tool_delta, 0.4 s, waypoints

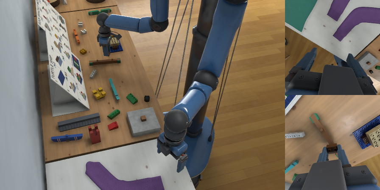R -191 1179 1460, 3 100 -1, 18 1 98, 30. L 122 996 617, 0 100 0, -64 0 77, 94. Base. Camera 1258, 1 73 69, 100 -2 0

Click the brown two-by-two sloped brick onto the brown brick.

R491553496500501557471 L500500500 B500500500
